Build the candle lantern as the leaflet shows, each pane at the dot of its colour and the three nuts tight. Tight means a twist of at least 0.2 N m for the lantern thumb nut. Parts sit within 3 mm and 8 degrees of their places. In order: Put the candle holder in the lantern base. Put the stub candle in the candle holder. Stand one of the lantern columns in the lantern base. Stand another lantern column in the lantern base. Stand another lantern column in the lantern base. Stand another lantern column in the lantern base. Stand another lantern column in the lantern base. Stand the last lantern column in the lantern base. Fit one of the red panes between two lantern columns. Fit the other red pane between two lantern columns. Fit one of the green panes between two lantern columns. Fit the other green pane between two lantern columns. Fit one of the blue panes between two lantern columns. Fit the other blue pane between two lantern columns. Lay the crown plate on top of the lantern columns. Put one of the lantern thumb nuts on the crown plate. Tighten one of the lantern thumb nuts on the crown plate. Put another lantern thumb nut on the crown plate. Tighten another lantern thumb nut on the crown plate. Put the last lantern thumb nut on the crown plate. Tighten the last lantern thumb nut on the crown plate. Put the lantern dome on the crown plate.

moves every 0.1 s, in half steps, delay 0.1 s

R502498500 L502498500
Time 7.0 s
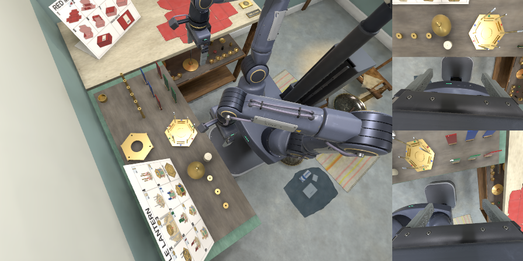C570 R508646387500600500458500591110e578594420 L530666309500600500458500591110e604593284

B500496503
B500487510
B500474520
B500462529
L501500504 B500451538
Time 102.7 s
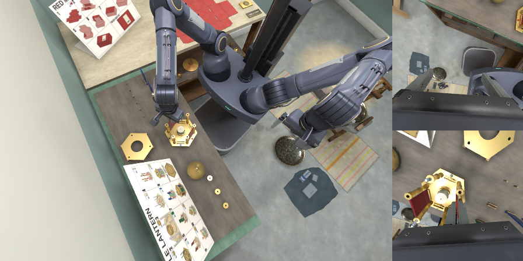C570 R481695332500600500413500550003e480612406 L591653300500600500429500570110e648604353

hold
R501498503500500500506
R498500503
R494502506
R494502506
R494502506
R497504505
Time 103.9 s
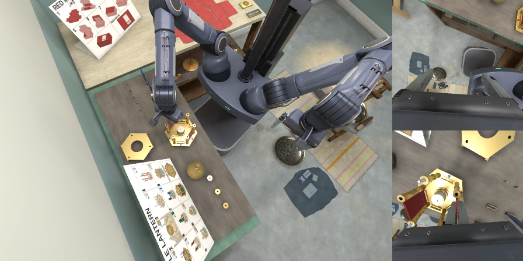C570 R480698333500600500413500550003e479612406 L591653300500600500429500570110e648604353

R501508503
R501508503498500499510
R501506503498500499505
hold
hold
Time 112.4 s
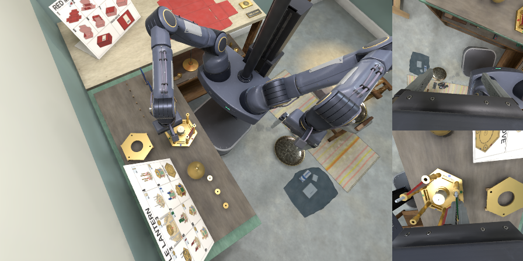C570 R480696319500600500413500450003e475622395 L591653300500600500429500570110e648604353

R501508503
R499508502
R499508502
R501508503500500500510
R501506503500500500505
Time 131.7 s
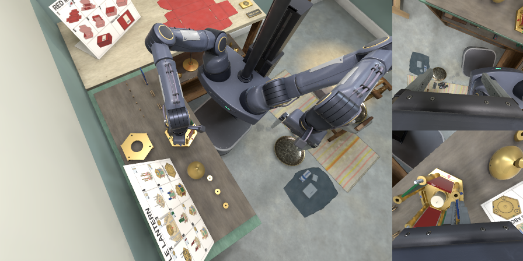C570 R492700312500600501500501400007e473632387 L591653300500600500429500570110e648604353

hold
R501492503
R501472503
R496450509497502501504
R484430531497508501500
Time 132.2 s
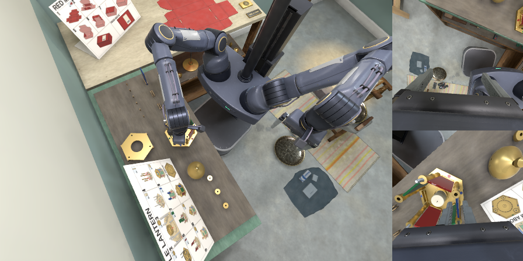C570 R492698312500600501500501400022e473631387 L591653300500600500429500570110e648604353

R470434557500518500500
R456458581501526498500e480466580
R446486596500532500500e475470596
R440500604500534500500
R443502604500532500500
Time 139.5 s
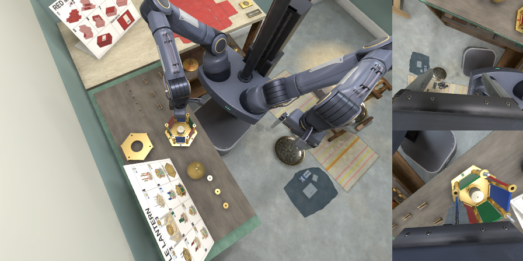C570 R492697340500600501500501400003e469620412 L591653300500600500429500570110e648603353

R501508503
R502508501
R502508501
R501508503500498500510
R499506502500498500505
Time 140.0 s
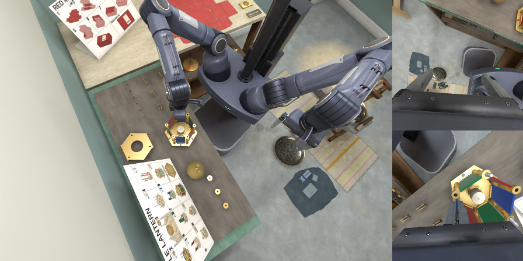C570 R492699340500600501500501400003e468621411 L591653300500600500429500570110e648603353

hold
hold
hold
R501500503497500501497
hold
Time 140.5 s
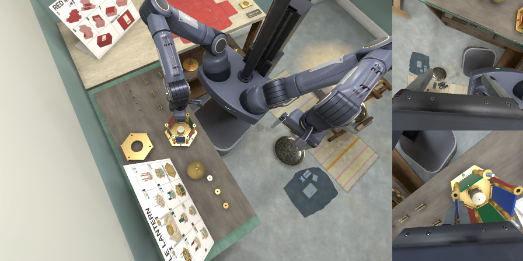C570 R492700339500600501501501400007e468621411 L591653300500600500429500570110e648603353

R501498503500500500500
hold
hold
R501500503500500500511
hold
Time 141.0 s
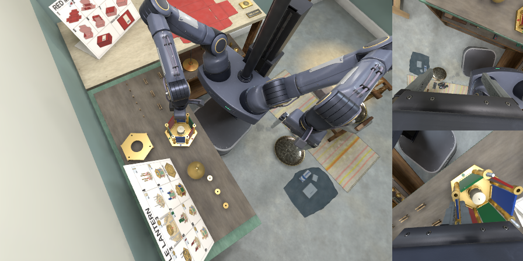C570 R492700340500600500501500400017e468621411 L591653300500600500429500570110e648603353

hold
R502488501
R500470500500502500533
R489450495500508500500
R476436486500518500500e508490506
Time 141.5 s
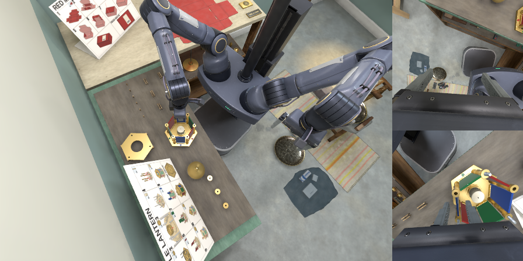C570 R492697339500600501500501400042e469620412 L591653300500600500429500570110e648603353

R462442477500526500500
R454462472499534502500
R449484471500536500500
R448494470500536500500
R446502469500538500500
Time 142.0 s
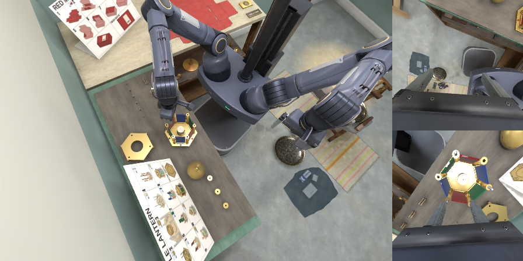C570 R481686333501600500474501404055e470619410 L591653300500600500429500570110e648604353

R446510469499538502500
R447514467499538502500
R449518468499536502500
R449524468499536502500
R446534469499536502500
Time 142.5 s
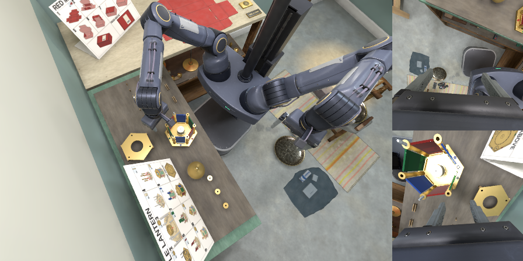C570 R467690324500600500443500418055e470624403 L591653300500600500429500570110e648604353

R446546469500536500500e488544463
R448558470500538500500e487550462
R449566471499536502500
R456560473499532502500
R464550478499526502500
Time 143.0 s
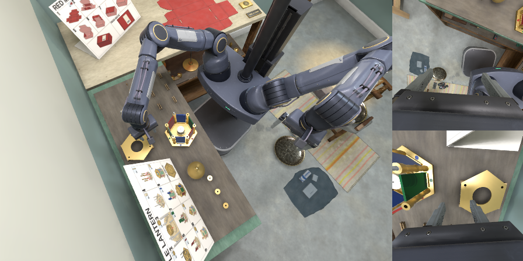C570 R454704315500600500420500440055e467635393 L591653300500600500429500570110e648604353

R476536486499518502500
R487518494499508502500
hold
hold
R499502502
R499518502
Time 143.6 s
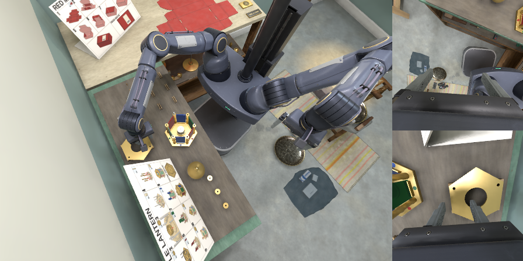C570 R449711312500600500414500449055e467641388 L591653300500600500429500570110e649604353

R499536502500502500500
R501548503
R501546503500500500460
R501528503498500499460
R502510501498500499460
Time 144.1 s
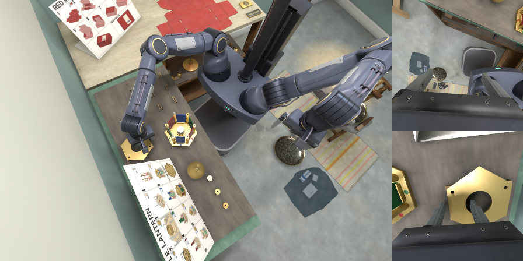C570 R449720312500600500413500450055e466644387 L591653300500600500429500570110e648604353

hold
R502500501500500500460
hold
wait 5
R501480503
R505458503
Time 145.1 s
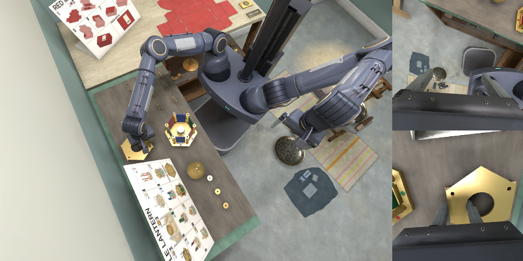C570 R449721312500600500413500450039e465645387 L591653300500600500429500570110e648604353

R519428508e506466513
R537408513
R553406521
R565410524
R572416529
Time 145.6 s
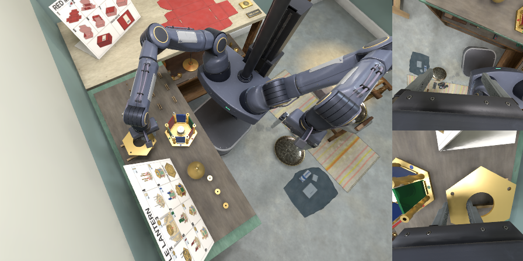C570 R457702315500600500413500450039e468635391 L591653300500600500429500570110e649604353

R575422528
R585440530
R595460534e519458532
R600478538
R603484540
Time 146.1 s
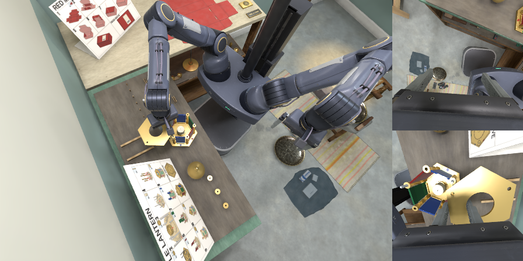C570 R479688323500600500413500450039e473621400 L591653300500600500429500570110e648604353

R603486537
R598490537
R570502528
R539514517
R517512507
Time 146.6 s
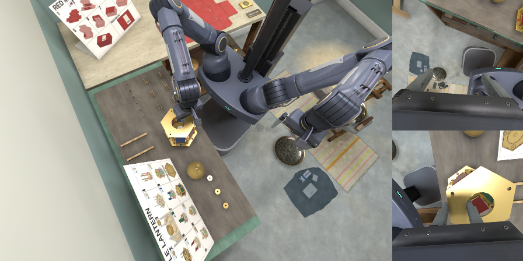C570 R501687331500600500413500450039e479613405 L591653300500600500429500570110e648604353

hold
R501496503
hold
hold
R499500502496500502500
R500506500
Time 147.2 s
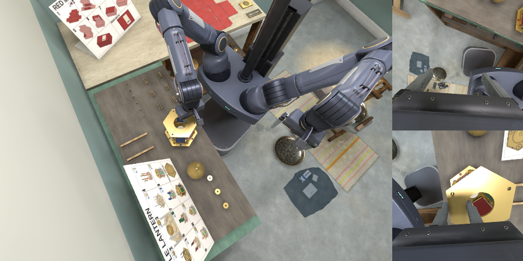C570 R502689332501600500413501450039e479613405 L591653300500600500429500570110e648604353

R502508501
R502506501
R501506503
R499506502
R499508502499500502500
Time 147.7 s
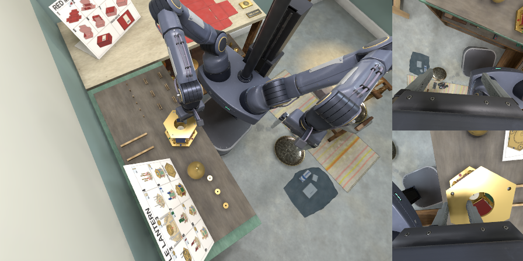C570 R503692332500600499413500450039e479613405 L591653300500600500429500570110e648604353

R501508503
R501508503
R501508503
R499508502
R499510502499500502513
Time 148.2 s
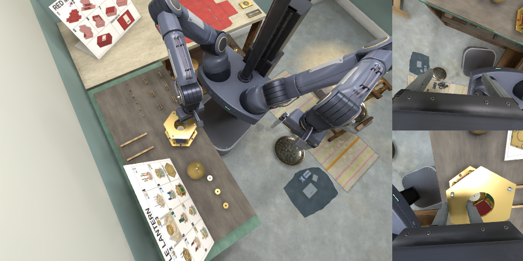C570 R503695332500600499413500450039e479614404 L591653300500600500429500570110e648604353

R499506502
R501502503
hold
hold
hold
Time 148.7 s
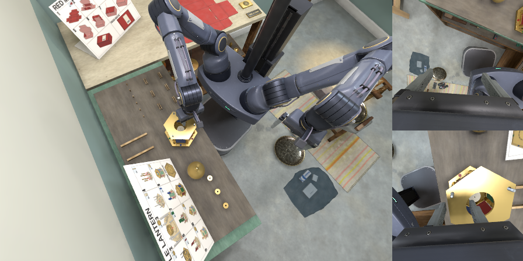C570 R502696332500600498413499450052e479614403 L591653300500600500429500570110e648604353

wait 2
R499478504e497498508 L491506499500496500460
R497458512500504500500 L481516492500490500460
R488446536500514500500 L464532486500480500460
R478446562501524498500 L451544480500470500460
R472450582501534498500 L443552474499464502460
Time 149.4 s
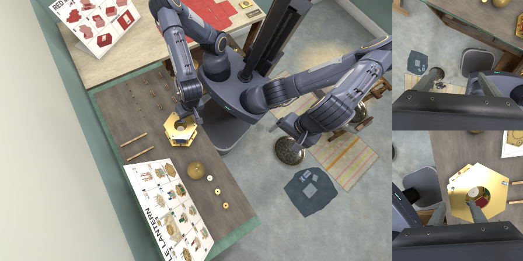C570 R501689335499600499411499454052e479611408 L587656298500600500424500565086e645601351

R466456595501540498500 L438558471499462502472
R466460598500540500500 L436558470499462502500
R465460599500540500500 L433560470498462499500
R469462597501540498500 L436558470497462501500
R467462596501540498500 L436558470499460502500
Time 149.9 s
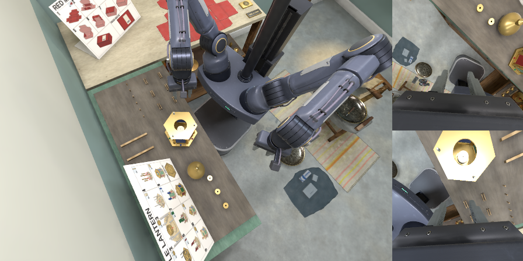C570 R493678357499600498401499485052e489600434 L571671290501600501407500537044e626595343

R466460598503540499500 L435558468499460502500
R467460596503540499500 L436558470499462502500
R465460599501542498500 L435560468499460502500
R467462596500540500500 L436558470499462502500
R466460598502540501500 L435558468499462502500
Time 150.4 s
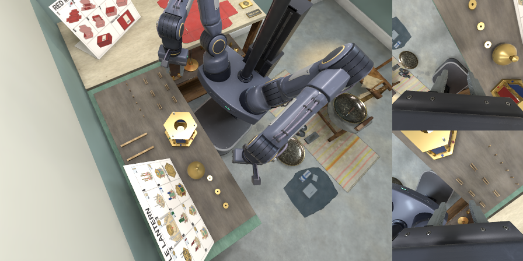C570 R484668382500600499402500521052e512594454 L555687282500600501400500502044e604595332

R468460599503540499500 L435558468499462502500
R466460598503540499500e575500507 L435558468499460502500
R467462596502540501500 L436558470499462502500
R468464592502538501500 L441554470499464502500
R471466584501534498500 L446550473499466502500
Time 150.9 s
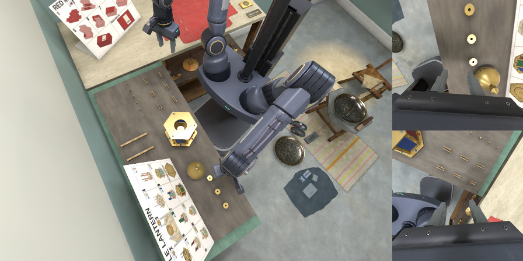C570 R475658406500600499416500555052e534594458 L538702274500600501405500468044e582602323

R478474565501526498500 L458538480499474502500
R487482542502516501500 L473524487497484501500
R494490523502508501500 L489510495
R499496509 L497502501500498500500
hold
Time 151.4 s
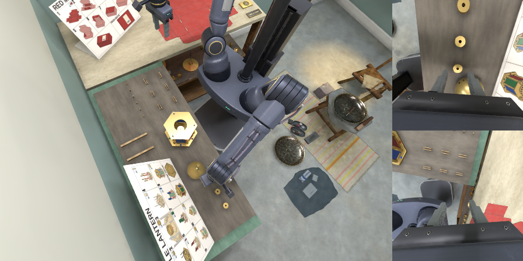C570 R470653421500600499429500570052e539594458 L528711269500600500413500450044e570609319

hold
hold
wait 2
R503500499
hold
hold
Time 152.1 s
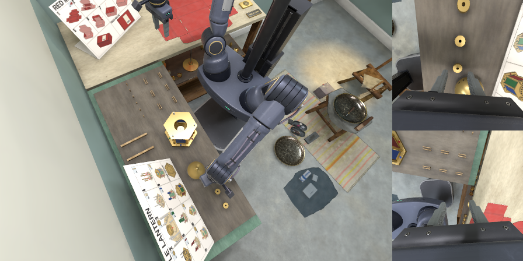C570 R470653421500600500429500570052e539594458 L528711269500600500413500450044e570609318

hold
L503518499
L503538499
L503550499
L502544501500500500460
L502528501499500502460
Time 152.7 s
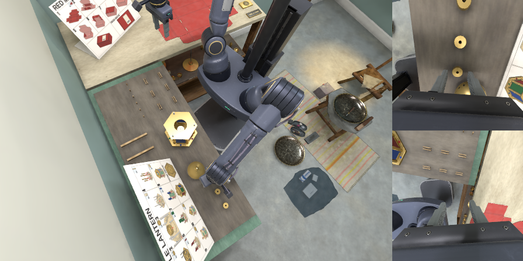C570 R470653420500600500429500570052e539594458 L528718268500600500413500450044e568611316

L502512501499500502460
hold
hold
L502498501500500500465
hold
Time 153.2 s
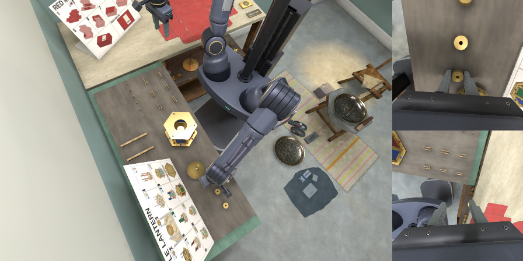C570 R470653420500600500429500570052e539594458 L528722269500600500413500450026e567613315

hold
hold
L502478501
L501454503500498500500
L494424513500496500500
L485408526500492500500
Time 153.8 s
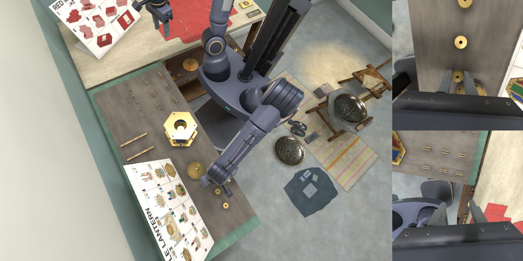C570 R470653420500600500429500570052e539594458 L528716269500600500414500449026e568611317

L473406547500486500500
L464416565501480498500
L453438582501476498500
L446456592500472500500
L445470598500470500500
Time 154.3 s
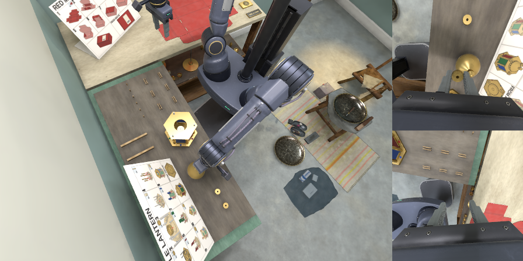C570 R470653420500600500429500570052e539594458 L519696284500600500423500436026e572602329

L443470597500470500500
L442472598500470500500
L442474598502470501500
L442476598502470501500
L444478599502468501500
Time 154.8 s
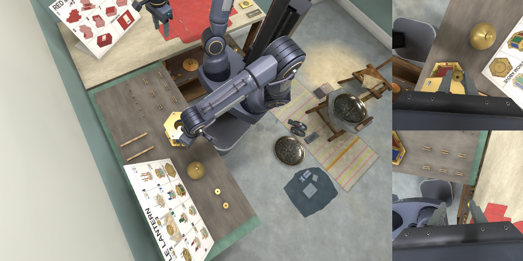C570 R470653420500600500429500570052e539594458 L504689308500600500443500418026e567600342

L444480599500468500500
L444482595500470500500
L445482590500472500500
L452486583500474500500
L466500562502482501500
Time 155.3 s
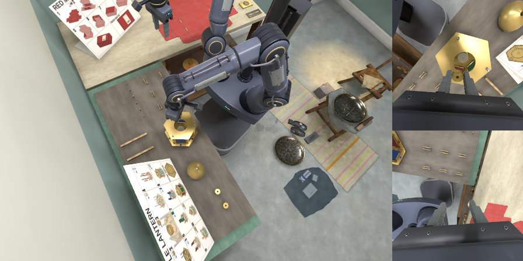C570 R470653420500600500429500570052e539594458 L488684333501600500467500406026e560601356

L480512537501488503500
L494512513
hold
hold
hold
hold
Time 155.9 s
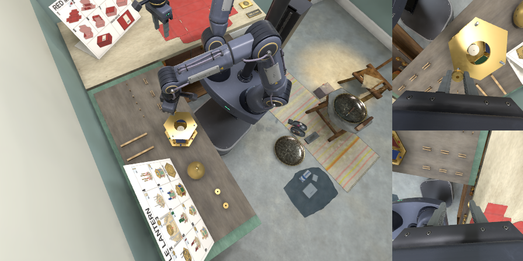C570 R470653421500600500429500570052e539594458 L484686340500600500474500403026e556603361

hold
L506498499
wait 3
L503500499
L503506499
L503510499
L503508499
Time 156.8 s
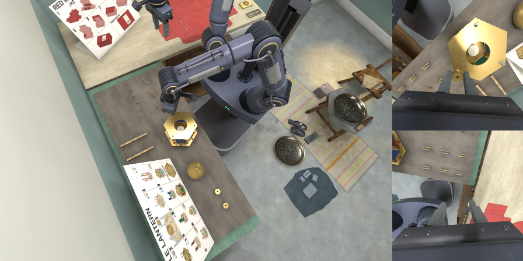C570 R470653421500600500429500570052e539594458 L484687340500600500474500403026e556603361

L503506499
L503508499
L503508499
L503508499
L503508499
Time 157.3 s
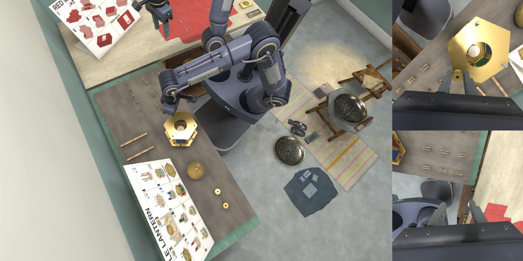C570 R470653421500600500429500570052e539594458 L484689339500600500474500403026e555604361

L504510501
L503508502
L503504499
L503500499
hold
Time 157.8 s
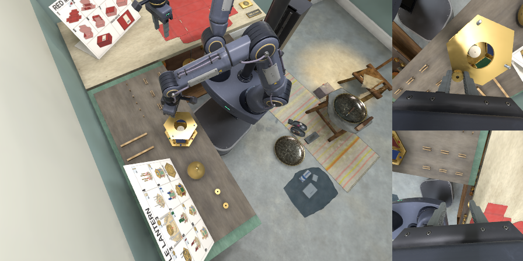C570 R470653421500600500429500570052e539594458 L484692339500600500474500403026e555604361

hold
L504498501500526500500
L504498501500556500500
L503498499500582500500
L503498499500600500500
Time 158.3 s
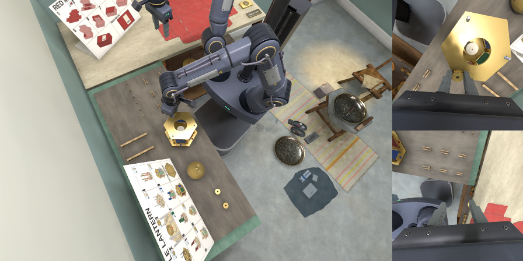C570 R470653420500600500429500570052e539594458 L484692339500600500450500413026e555604359

L503498499500606500500
L503498499500610500500
L503498499500612500500
L503498499500612500500
L504498501500610500500
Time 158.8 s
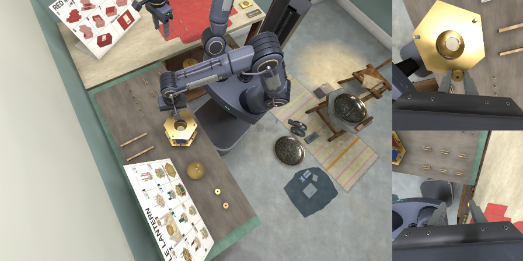C570 R470653421500600500429500570052e539594458 L484692339500600500400500491026e556604350

L504498501500610500500
L504498501500610500500
L504498501500610500500
L504498501500610500500
L504498501500610500500
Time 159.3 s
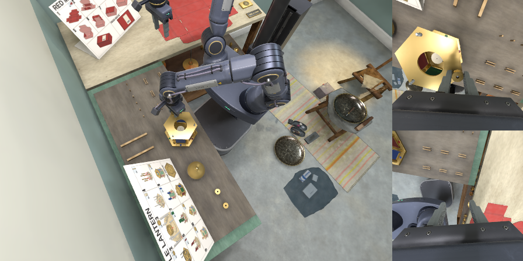C570 R470653421500600500429500570052e539594458 L484692339500600500437500578026e558605342

L504498501500610500500
L504498501500610500500
L504498501500612500500
L504498501498610499500
L504498501498610499500
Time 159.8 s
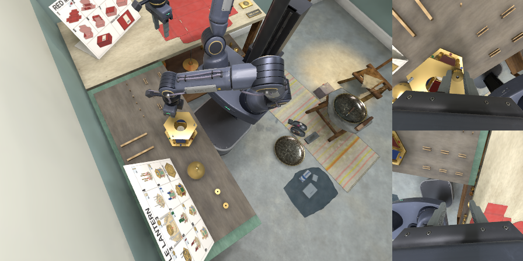C570 R470653421500600500429500570052e539594458 L484692340500600500529500596026e558607334

L504498501500612500500
L504498501500608500500
L504498501500608500500
L504498501500610500500
L504498501500608500500
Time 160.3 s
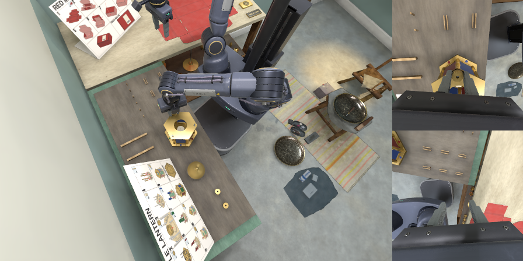C570 R470653421500600500429500570052e539594458 L484692340500600500596500528026e558611327

L504498501500612500500
L504498501500610500500
L504498501500612500500
L504498501500606500500
L504498501500590500500
